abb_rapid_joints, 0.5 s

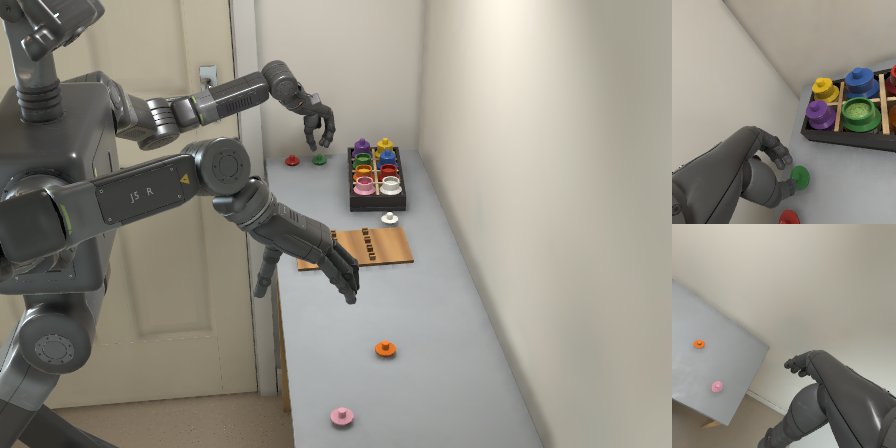R joints 3 119 14 124 99 -58 44, 382 -326 339, 0 0 -100, 100 0 0, 96, tips 15 -12 123, 21 106 124, 4 106 125, -13 107 122, -28 104 102. L joints 16 55 8 74 35 -67 24, 452 655 55, 1 0 -100, -76 -65 0, 19, tips 14 -30 125, 23 -64 126, 6 -64 126, -10 -40 66, -21 -39 59. Torso joints 345. Base. Camera 361 -1267 1030, 6 84 -53, 100 -7 -1
T_ROB_R: MoveAbsJ [3.5,118.7,14.5,124.2,98.5,-58.5,44.0], vmax, fine, tool0;
T_ROB_R: g_MoveTo 96.0;
T_ROB_R: Set_thumb [14.9,-12.0,123.1];
T_ROB_R: Set_index [21.1,105.6,124.2];
T_ROB_R: Set_middle [3.9,106.3,125.3];
T_ROB_R: Set_ring [-12.5,106.7,121.6];
T_ROB_R: Set_little [-28.2,104.3,102.2];
T_ROB_L: MoveAbsJ [16.0,54.8,7.7,74.1,35.1,-67.2,24.2], vmax, fine, tool0;
T_ROB_L: g_MoveTo 18.8;
T_ROB_L: Set_thumb [14.4,-30.2,124.7];
T_ROB_L: Set_index [23.4,-64.0,125.5];
T_ROB_L: Set_middle [6.4,-63.9,125.8];
T_ROB_L: Set_ring [-10.1,-40.0,65.8];
T_ROB_L: Set_little [-21.2,-39.5,59.0];
Set_torso [344.8];
Set_base [0.0,0.0,0.0];

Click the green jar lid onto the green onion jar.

T_ROB_L: MoveAbsJ [16.3,54.4,7.3,73.4,34.7,-66.6,24.0], vmax, fine, tool0;
T_ROB_L: g_MoveTo 18.6;
T_ROB_L: Set_thumb [14.6,-30.7,124.2];
T_ROB_L: Set_middle [6.5,-63.9,125.8];
T_ROB_L: Set_ring [-10.1,-40.3,65.1];
T_ROB_L: Set_little [-20.8,-39.5,59.2];
Set_base [0.0,-0.1,0.0];
